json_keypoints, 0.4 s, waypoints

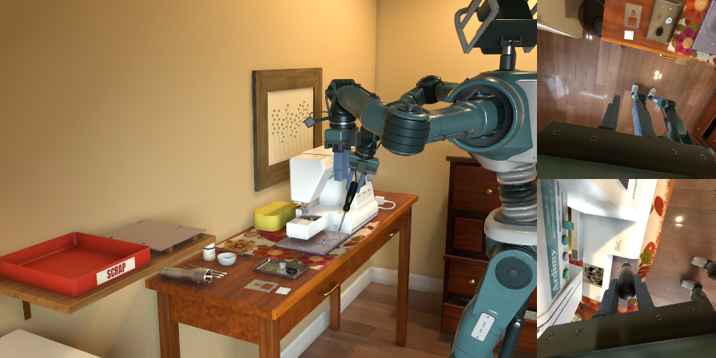R 510 -139 951, 30 -3 -95, -87 -41 -26, 25. L 356 328 1098, 0 0 -100, -1 -100 0, 23. Base. Camera -177 1588 1382, 50 -84 -21, -86 -51 -2
{"right": {"points": [473.7, -135.5, 1065.7, 529.8, -129.5, 957.4, 490.4, -148.3, 945.5]}, "left": {"points": [355.8, 328.3, 1218.1, 356.1, 306.8, 1098.1, 356.3, 350.1, 1098.2]}, "base": [0.0, 0.0, 0.000]}

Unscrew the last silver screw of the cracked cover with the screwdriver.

{"right": {"points": [475.0, -134.8, 1063.8, 514.0, -128.3, 950.0, 508.9, -147.9, 949.0]}, "left": {"points": [356.3, 328.1, 1218.0, 356.5, 306.6, 1098.0, 356.8, 349.9, 1098.0]}, "base": [0.0, -0.1, 0.000]}
